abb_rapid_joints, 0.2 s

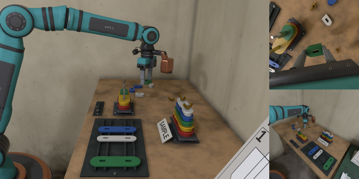R joints -27 13 87 0 79 51, 712 330 125, 0 0 -100, 40 92 0, 54. Camera 830 -779 465, -15 93 -33, 99 17 3
MoveAbsJ [-26.9,13.2,87.3,0.1,79.4,50.5], vmax, fine, tool0;
g_MoveTo 53.5;

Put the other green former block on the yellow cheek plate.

MoveAbsJ [-24.7,8.9,89.6,0.0,81.5,35.8], vmax, fine, tool0;
g_MoveTo 42.7;
